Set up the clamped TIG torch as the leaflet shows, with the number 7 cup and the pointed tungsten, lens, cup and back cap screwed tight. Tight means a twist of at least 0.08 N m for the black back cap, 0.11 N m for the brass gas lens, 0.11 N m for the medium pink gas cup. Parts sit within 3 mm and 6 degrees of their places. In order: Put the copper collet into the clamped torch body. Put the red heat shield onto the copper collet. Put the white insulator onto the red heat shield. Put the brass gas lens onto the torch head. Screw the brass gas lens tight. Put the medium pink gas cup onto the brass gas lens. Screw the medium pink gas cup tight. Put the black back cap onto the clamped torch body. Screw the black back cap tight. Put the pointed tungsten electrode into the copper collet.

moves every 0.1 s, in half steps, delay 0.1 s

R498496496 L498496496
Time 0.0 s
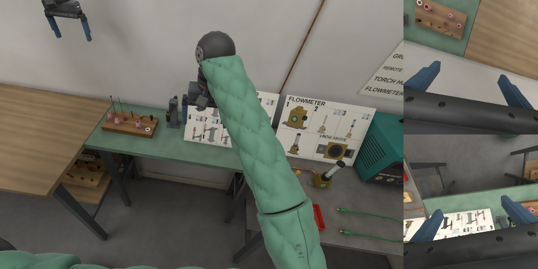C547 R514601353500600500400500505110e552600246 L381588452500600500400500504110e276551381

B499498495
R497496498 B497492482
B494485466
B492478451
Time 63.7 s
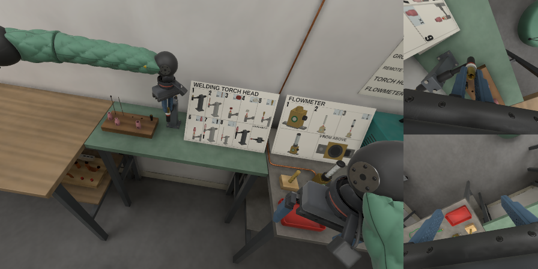C547 R565601279500600500408500539110e564601165 L477641413500600500413500451016e352574394

L498498496500614500500
L498498496500614500500
L497498498500614500500
L498498499500616500500e514520499
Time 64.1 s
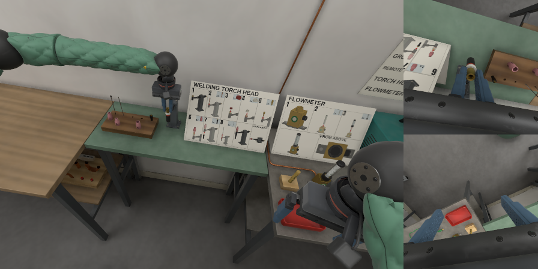C547 R565601279500600500408500539110e564601165 L478641413500600500405500532017e351577394

L498498499500614500500
L497498498500602500500
L497498498500588500513
L498498499500554500500
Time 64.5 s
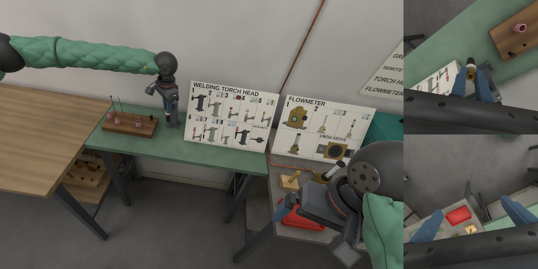C547 R565601279500600500408500539110e564601165 L477641413500600500446500584017e351579395

hold
hold
hold
L497496498
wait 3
L497482498
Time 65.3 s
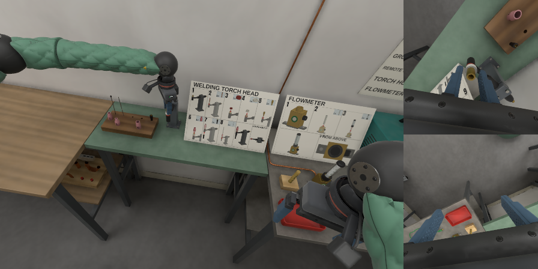C547 R565601279500600500408500539110e564601165 L478641413500600500461500592030e351580395

L494468499500498500497
L482456503500482500500
L465456507500460500500e487478499
L442470515500432500500e464478502
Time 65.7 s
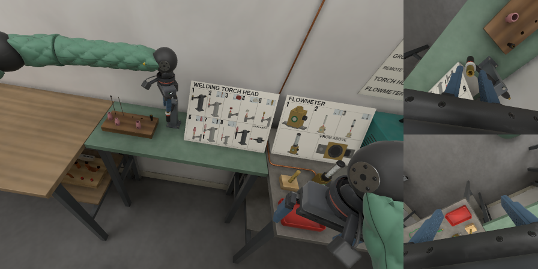C547 R565601279500600500408500539110e564601165 L475635413500600500452500588027e348576395

L424492518500408500500
L414504524500394500500
L414508524498390499500
L414510524498390499500e438498503
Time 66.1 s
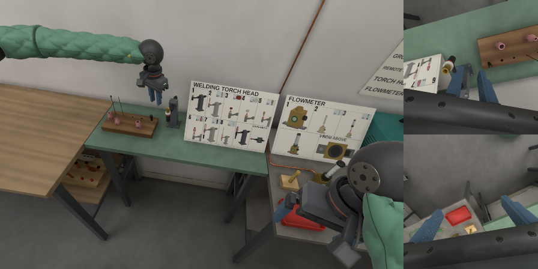C547 R565600279500600500408500539110e564600165 L462633417500600500412500548027e336573396

L415510522500392500500e440492499
L412508523500388500500
L413508521500390500500
L412508523500390500500
